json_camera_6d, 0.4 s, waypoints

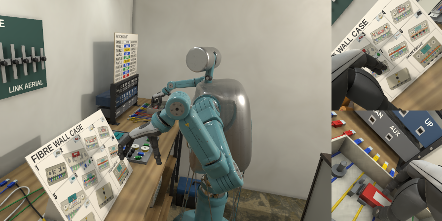R -82 -31 1896, -14 93 33, -97 -21 16, 15, tips 15 24 124, 15 64 125, 7 45 63. L -79 151 745, -8 95 30, 97 14 -18, 96, tips 15 12 123, 21 -106 124, 4 -106 125. Base. Camera 574, 8 -95 -30
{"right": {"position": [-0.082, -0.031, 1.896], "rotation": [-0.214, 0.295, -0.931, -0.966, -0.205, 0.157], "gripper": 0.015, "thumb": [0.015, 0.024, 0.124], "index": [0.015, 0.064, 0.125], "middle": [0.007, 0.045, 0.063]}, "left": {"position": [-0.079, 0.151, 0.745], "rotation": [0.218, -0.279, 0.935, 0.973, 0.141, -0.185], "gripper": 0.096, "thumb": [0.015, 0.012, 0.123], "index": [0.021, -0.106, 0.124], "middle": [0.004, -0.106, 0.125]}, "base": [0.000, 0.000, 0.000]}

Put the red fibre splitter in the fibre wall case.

{"right": {"position": [-0.083, -0.028, 1.896], "rotation": [-0.214, 0.296, -0.931, -0.966, -0.206, 0.157], "gripper": 0.000, "thumb": [0.017, 0.045, 0.119], "index": [0.018, 0.045, 0.119], "middle": [0.007, 0.045, 0.063]}, "left": {"position": [-0.079, 0.151, 0.745], "rotation": [0.219, -0.279, 0.935, 0.972, 0.142, -0.186], "gripper": 0.096, "thumb": [0.015, 0.012, 0.123], "index": [0.021, -0.106, 0.124], "middle": [0.004, -0.106, 0.125]}, "base": [0.000, 0.000, 0.000]}
